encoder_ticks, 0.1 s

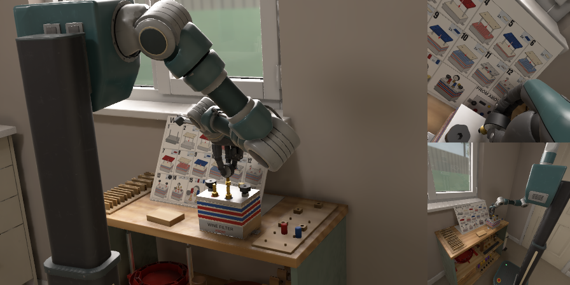R joints 19 36 -50 112 4 -80 66, 475 -119 169, 0 -2 -100, 98 -21 0, 12, tips 15 34 124, 22 60 125, 6 61 125, -10 43 56, -22 42 51. Torso joints 877. Base. Camera -971 -699 701, 89 38 -27, 37 -93 -7
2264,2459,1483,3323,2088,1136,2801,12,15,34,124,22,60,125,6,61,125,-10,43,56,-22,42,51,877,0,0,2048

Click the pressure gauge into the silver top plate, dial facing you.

2260,2457,1481,3316,2083,1145,2803,0,19,68,107,20,41,117,5,45,117,-11,43,56,-21,41,52,877,0,0,2048
